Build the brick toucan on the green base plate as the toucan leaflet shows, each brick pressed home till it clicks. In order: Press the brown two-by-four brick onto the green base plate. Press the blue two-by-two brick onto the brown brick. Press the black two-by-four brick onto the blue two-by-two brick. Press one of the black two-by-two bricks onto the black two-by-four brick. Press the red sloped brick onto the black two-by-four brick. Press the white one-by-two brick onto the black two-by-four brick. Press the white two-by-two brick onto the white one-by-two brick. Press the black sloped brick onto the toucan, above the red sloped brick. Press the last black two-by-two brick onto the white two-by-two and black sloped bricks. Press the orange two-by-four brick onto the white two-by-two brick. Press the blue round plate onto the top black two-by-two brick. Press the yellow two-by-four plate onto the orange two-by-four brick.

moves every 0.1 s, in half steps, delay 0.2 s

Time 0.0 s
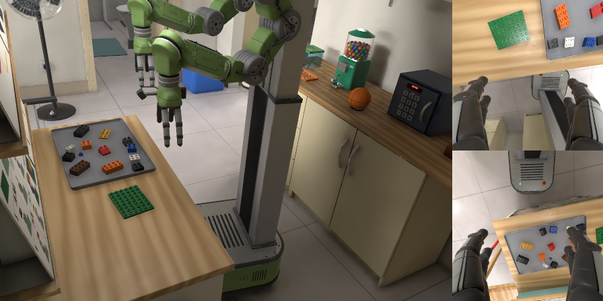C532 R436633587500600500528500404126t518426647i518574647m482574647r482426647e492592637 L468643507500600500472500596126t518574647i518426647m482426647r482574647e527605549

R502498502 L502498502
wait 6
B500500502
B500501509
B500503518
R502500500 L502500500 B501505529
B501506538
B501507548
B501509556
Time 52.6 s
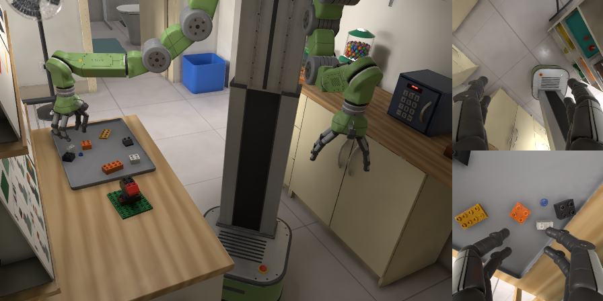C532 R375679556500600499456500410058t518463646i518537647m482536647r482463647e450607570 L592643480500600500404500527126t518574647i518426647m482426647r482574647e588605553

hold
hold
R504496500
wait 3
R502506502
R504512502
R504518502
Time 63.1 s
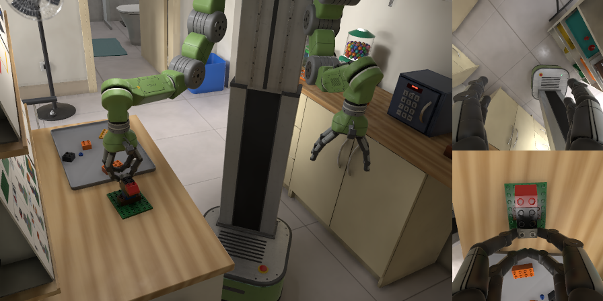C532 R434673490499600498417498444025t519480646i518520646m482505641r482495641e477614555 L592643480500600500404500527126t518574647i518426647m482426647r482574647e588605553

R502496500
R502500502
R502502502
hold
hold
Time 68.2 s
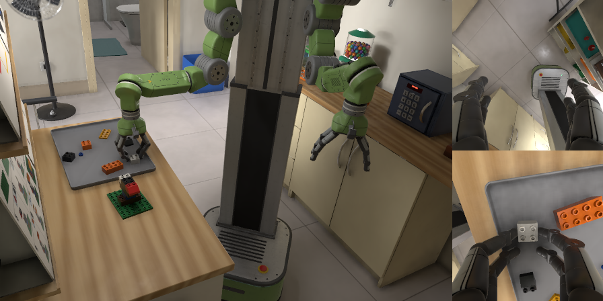C532 R432688540499600500408499461030t518477647i518523647m482521646r482480646e497620581 L592643480500600500404500527126t518574647i518426647m482426647r482574647e588605553

Rm500496500r500504500
hold
Rt500511497i500485496m500487496r500513495
Rt500522491i500471488m500474487r500527486
Rt500529486i500461480m500466479r500535478
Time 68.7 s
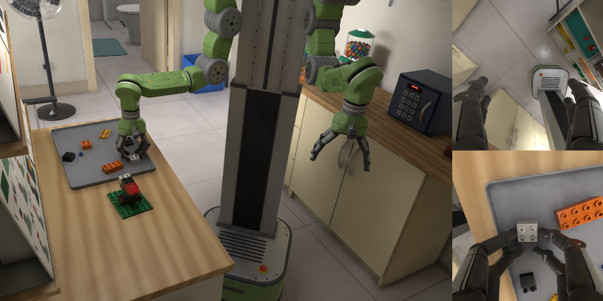C532 R432688540499600500408499461028t518478647i518522646m482514646r482487646e497620581 L592643480500600500404500527126t518574647i518426647m482426647r482574647e588605553

R500498500m500475484r500525484
R500488500t500528487i500461479m500474484r500525484
R502474494500498498500
R503444472500496498500r500525485
R503418444500494500500
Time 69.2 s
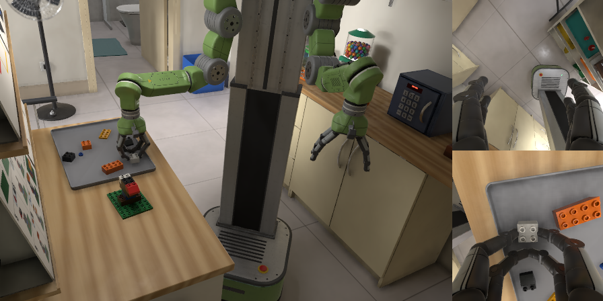C532 R432686539500600500408500461025t518481646i518521646m482506642r482496641e497619581 L592643480500600500404500527126t518574647i518426647m482426647r482574647e588605553

R505412410500490500500
R508424383500486500500
R509444367500486498500
R511460363500486498500
R509468369500486498500
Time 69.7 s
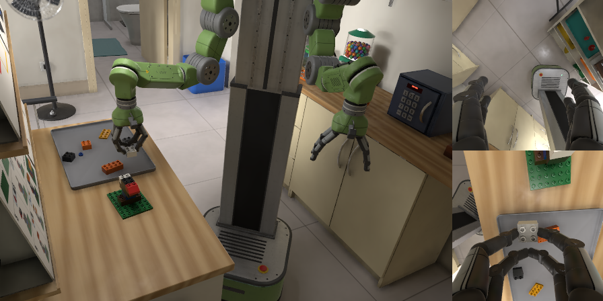C532 R433667515499600500412499452025t518481646i518521646m482506642r482496642e486617571 L592643480500600500404500527126t518574647i518426647m482426647r482574647e588605553

R508472383498488500500
R508480415498490500500
R505490448
R503504478
R502514494
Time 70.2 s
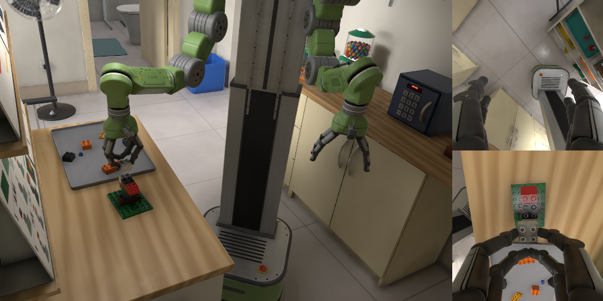C532 R435662489499600501417500444025t518481646i518521646m482506642r482496642e476612553 L592643480500600500404500527126t518574647i518426647m482426647r482574647e588605553

R502518502
R500516502
R500512502498498500500
hold
R500500502
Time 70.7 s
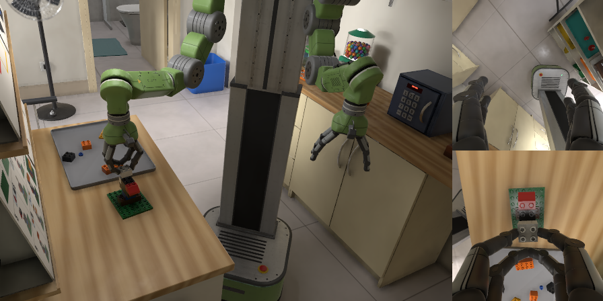C532 R435666488500600500417500444025t518481646i518521646m482506642r482496642e476613553 L592643480500600500404500527126t518574647i518426647m482426647r482574647e588605553

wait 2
R502500502
R502502502
R502506502
R502506502
R502508502
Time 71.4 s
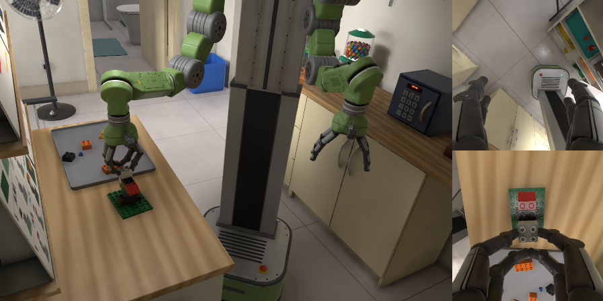C532 R435666488500600500417500444025t518481646i518521646m482506642r482496642e477613553 L592643480500600500404500527126t518574647i518426647m482426647r482574647e588605553

R500506502
R500504502
hold
hold
R502508502
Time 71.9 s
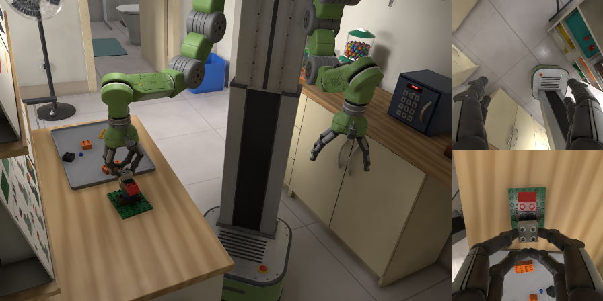C532 R435668488500600500417499444025t518481646i518521646m482506642r482496642e477614553 L592643480500600500404500527126t518574647i518426647m482426647r482574647e588605553

R502516502
R502520504
R502522504
R504522504
R504522504
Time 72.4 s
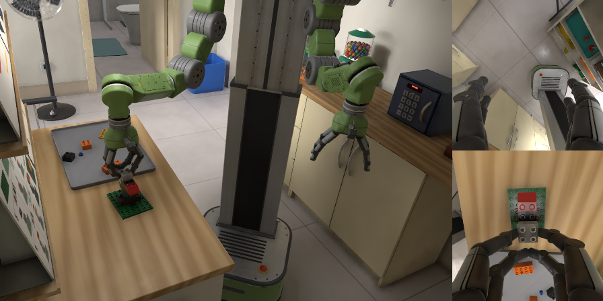C532 R435669488499600499417499444025t518481646i518521645m482506642r482496642e477614553 L592643480500600500404500527126t518574647i518426647m482426647r482574647e588605553

R504522504
hold
hold
R502516504t500514495i500478493m500486493r500513493
R502508502t501500500i500499500m500499500r500501500
R500504502t500499500i500501500m500501500r500499500
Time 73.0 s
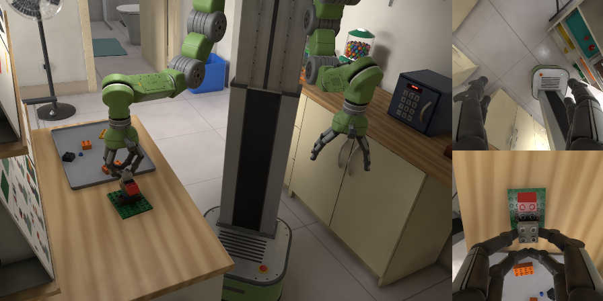C532 R436669488500600498417499444024t518481645i518522645m482506642r482496642e477614554 L592643480500600500404500527126t518574647i518426647m482426647r482574647e588605553

R500500502t500499500i500501500m500501500r500499500
R500494502502500500500t500499500i500501500m500501500r500499500
R500490502t500498500i500502500m500502500r500498500
R500484504t500491500i500508500m500514502r500485502
R500478508500494500500t500490500m500517502r500481503
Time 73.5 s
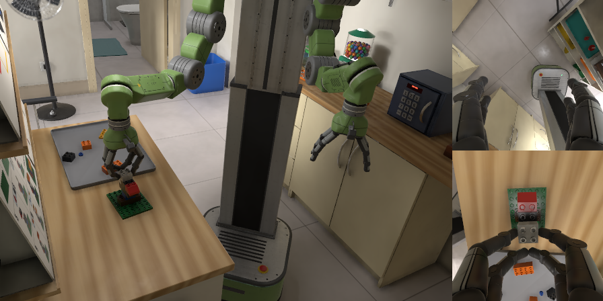C532 R435669488500600500417500444030t518478646i518525646m482509643r482494643e477614553 L592643479500600500404500527126t518574647i518426647m482426647r482574647e588605553

R497468518500476500500t500494501i500505501m500516503r500482503
R492462532500456500500t500500501i500500501m500510502r500489502
R485478553500430500500i500498500r500494501
R482502571500408500500m500503500
R480520583502394500500
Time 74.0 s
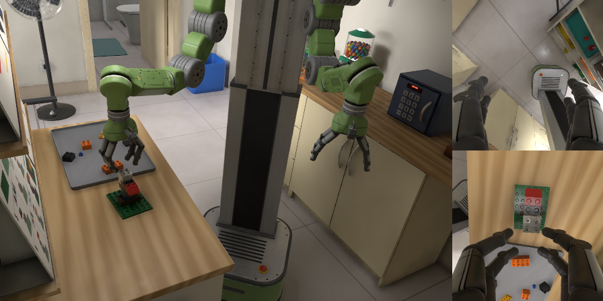C532 R434662493500600499432499427045t518470647i518531647m482527647r482474646e477613557 L592643480500600500404500527126t518574647i518426647m482426647r482574647e588605553

R482522583502390500500r500499500
R482524585502390500500
R484524585500390502500e528494547 Le500502498
R486524587500390502500
R486522587500390502500
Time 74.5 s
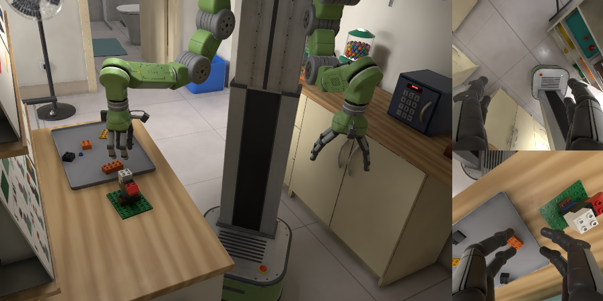C532 R429667514500600500518500402042t518471647i518529646m482529646r482472646e484614570 L592643480500600500404500527126t518574647i518426647m482426647r482574647e588605553

R489524591502390500500
R489522591502390500500
R491524593500390502500
R493524592500390502500
R495524592502390502500
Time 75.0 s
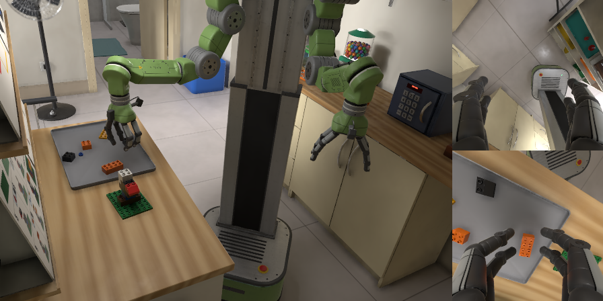C532 R426673536500600499592499460042t518471647i518529646m482529646r482471646e492612578 L592643480500600500404500527126t518574647i518426647m482426647r482574647e588605553

R495522590502394502500
R496522578502410502500
R497520562502430502500
R498520538502456500500
R499518518500480500500
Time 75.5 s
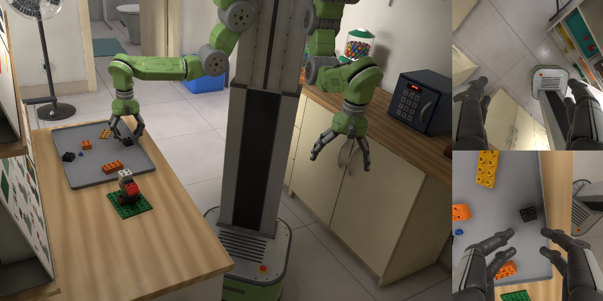C532 R425679558500600499589500545042t518471647i518529646m482529646r482471646e499611580 L592643480500600500404500527126t518574647i518426647m482426647r482574647e588605553

R500512506500494500500
R500506502
hold
hold
hold
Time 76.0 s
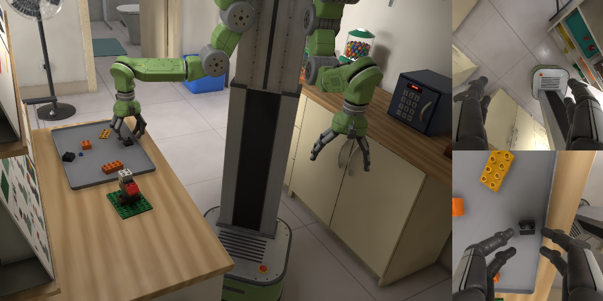C532 R424682561500600499581500558042t518471647i518529646m482529646r482471646e499611580 L592643480500600500404500527126t518574647i518426647m482426647r482574647e588605553

R500506500
R500512498502500502500
R500516498
R500516498
R498514500
R498510500
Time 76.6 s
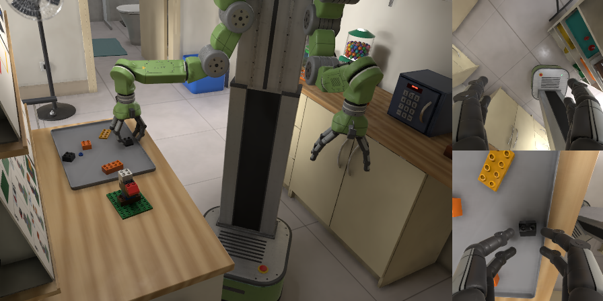C532 R424684561499600501582500558042t518471647i518529646m482529646r482471646e499612580 L592643480500600500404500527126t518574647i518426647m482426647r482574647e588605553

R498504500
R498502498
R496502496
R494504496
R494504496
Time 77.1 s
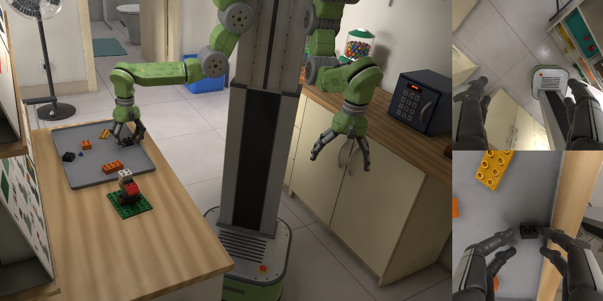C532 R423687560499600501582500558042t518471647i518529646m482529646r482471646e497612580 L592643480500600500404500527126t518574647i518426647m482426647r482574647e588605553

R496506498
R498504498
hold
hold
hold
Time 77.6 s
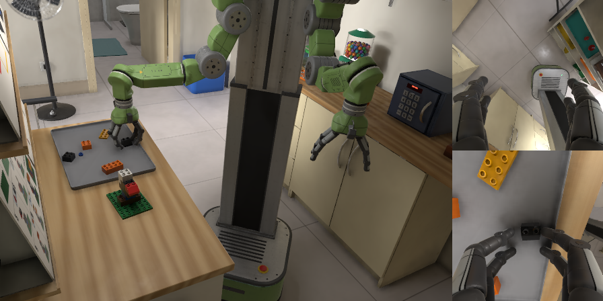C532 R422688560499600501582500558042t518471647i518529646m482529646r482471646e496613579 L592643480500600500404500527126t518574647i518426647m482426647r482574647e588605553

R502502502t500506500i500495500m500495500r500505500
Rt500512500i500489500m500489500r500511500
R500502502t500512500i500489500m500488500r500512500
Rt500506500i500489500m500490500r500510500
Rt500500499i500501500m500495500r500505500
Rt500508497i500491497m500494498r500506498
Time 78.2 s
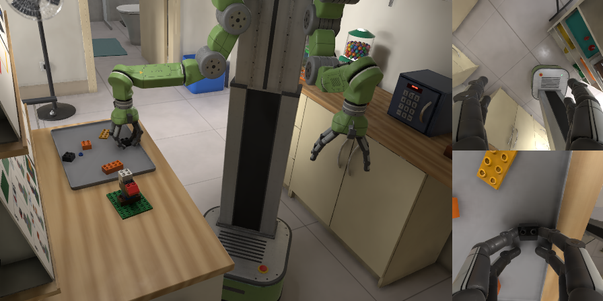C532 R422688560499600500582500558028t518480648i518524647m482519646r482481646e496613579 L592643480500600500404500527126t518574647i518426647m482426647r482574647e588605553

Rt500519492i500476490m500481491r500519491
Rt500528487i500463481m500469482r500531482
R500498500t500530485i500459478m500470481r500530481
R502488498m500476485r500524485
R502472492i500459478
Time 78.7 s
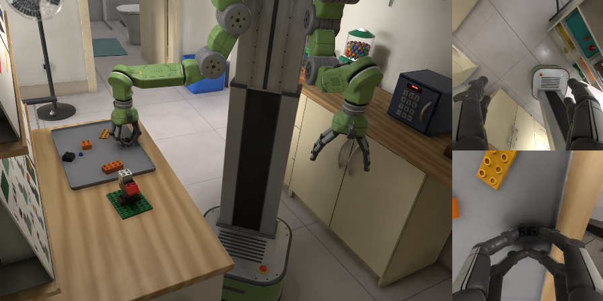C532 R422688560499600501582500558025t518482646i518523646m482505641r482495641e496613579 L592643480500600500404500527126t518574647i518426647m482426647r482574647e588605553

R504440466
R507410432
R512402389
R519412357
R524434341500502498500
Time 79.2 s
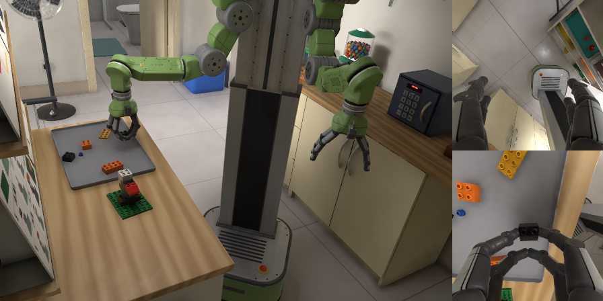C532 R424672547499600501582501558025t518482646i518523646m482505641r482495641e494610579 L592643480500600500404500527126t518574647i518426647m482426647r482574647e588605553

R530454340500502498500
R536470346
R540482350
R547492355498502500500
R551496361
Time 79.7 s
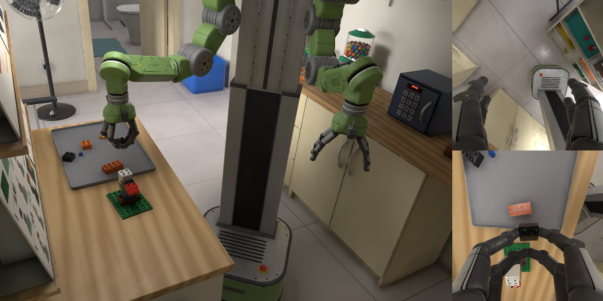C532 R431661507499600502582500557025t518482646i518523646m482505641r482495641e481607564 L592643480500600500404500527126t518574647i518426647m482426647r482574647e588605553

R554496373498502500500
R550496389
R540500422
R526504453
R513510479
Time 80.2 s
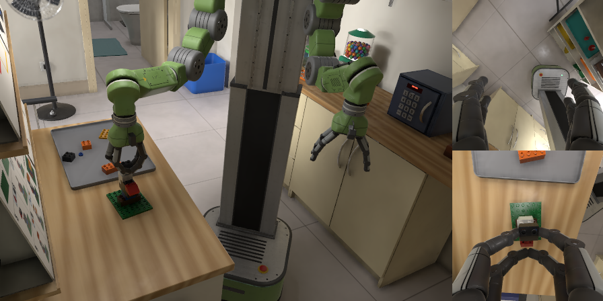C532 R442661478498600503583500556025t518482646i518523646m482505641r482495641e477605548 L592643480500600500404500527126t518574647i518426647m482426647r482574647e588605553

R504514494
R500518502
R500516502
R500510502
R500506500
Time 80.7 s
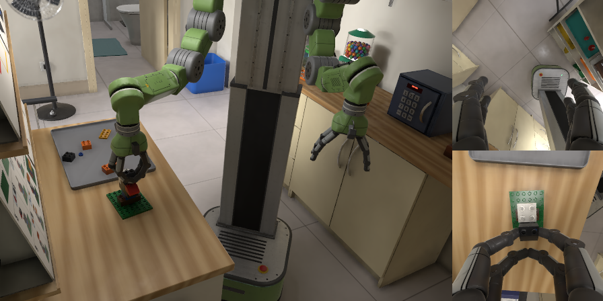C532 R444665474499600502583500556025t518482646i518523646m482505641r482495641e477604543 L592643480500600500404500527126t518574647i518426647m482426647r482574647e588605553

hold
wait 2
R500500504
R498500504
R496502502
R498502502
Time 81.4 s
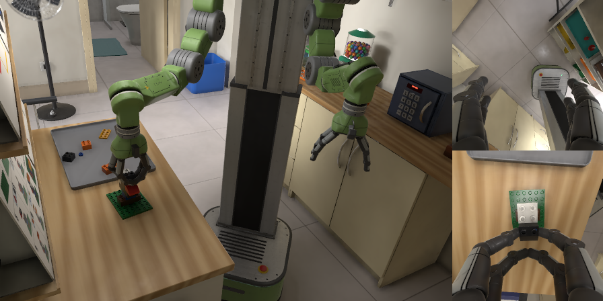C532 R444666474499600501583500556025t518482646i518523646m482505641r482495641e477605544 L592643480500600500404500527126t518574647i518426647m482426647r482574647e588605553

R500504502500500498500
R500506502
R500506502
R500506502
R502504502
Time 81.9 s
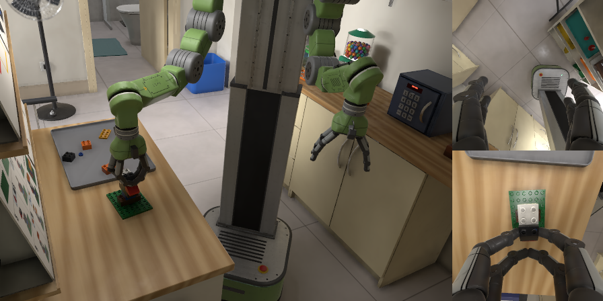C532 R444667474500600502583499556025t518482646i518523646m482505641r482495641e476605543 L592643480500600500404500527126t518574647i518426647m482426647r482574647e588605553

hold
hold
R500510504506498506500
R500518506510498507500
R502522506510498505500
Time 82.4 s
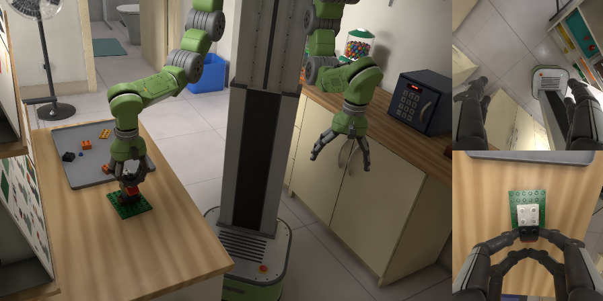C532 R444668474499600502583500556025t518482646i518523646m482505641r482495641e476605543 L592643480500600500404500527126t518574647i518426647m482426647r482574647e588605553

R500524508
R501522510
R501524510500500500500
R501524510
hold
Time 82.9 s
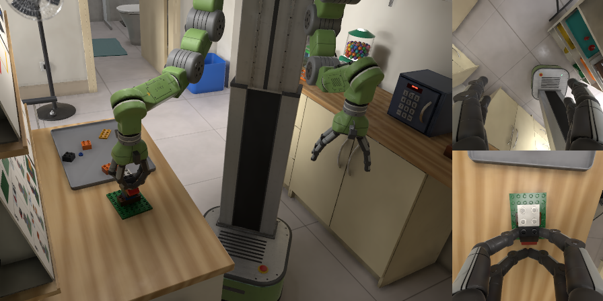C532 R444669474495600507582500557024t518482646i518523646m482505641r482495641e477604541 L593643480500600500404500527126t518574647i518426647m482426647r482574647e588605553

hold
R500516508t500515495i500477493m500487494r500512494
R500508506t500499500i500499500m500499500r500501500
R500502504i500501500m500501500r500499500
R498498502t500499500i500501500m500501500r500499500
R498494502t500499500i500501500m500501500r500499500
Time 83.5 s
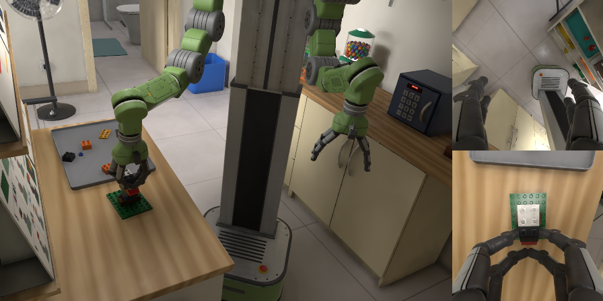C532 R444669474494600507582501557026t518481646i518524646m482506642r482494642e477604541 L593643480500600500404500527126t518574647i518426647m482426647r482574647e588605553

R500492502t500498500i500501500m500502500r500498500
R500484504t500491500i500508500m500515502r500485502
R496474508500498500500t500491500i500508500m500518503r500482503
R477462525500490498500t500494500i500506500m500517503r500483503
R452456546498480498500i500501500m500510502r500490502
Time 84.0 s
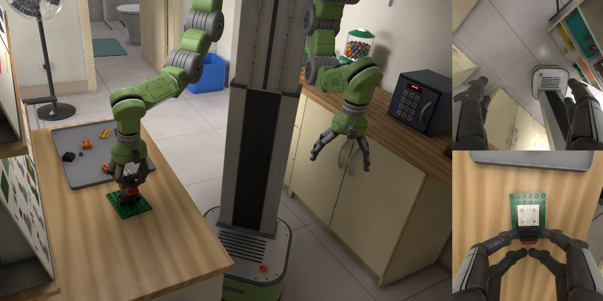C532 R443667474495600507582500557038t518475646i518529646m482514643r482486643e477604541 L592643480500600500404500527126t518574647i518426647m482426647r482574647e588605553

R422466574498470498500i500497500m500505501r500494501
R401488599498462498500i500496500m500503501r500497501
R388510612498456496500
R384522612498454496500
R384530612498454498500
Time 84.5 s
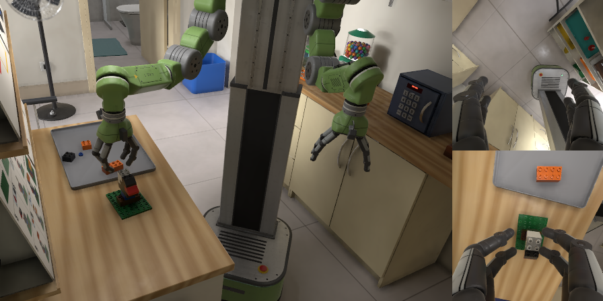C532 R426661491496600504566500575043t518471646i518530646m482528646r482472646e473604553 L592643480500600500404500527126t518574647i518426647m482426647r482574647e588605553

R384534612498454498500
R386540612498454498500
R387548608500456498500
R405554593500462500500
R426554572500470500500
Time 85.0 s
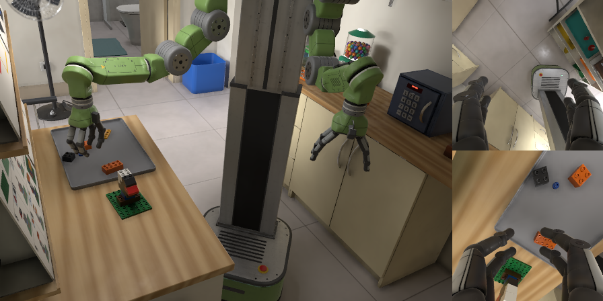C532 R397669519499600500531500595042t518471646i518529646m482528646r482471646e461604560 L592643480500600500404500527126t518574647i518426647m482426647r482574647e588605553

R456546544500482500500
R479532521500492502500
R496520506
R502508500
R504502500
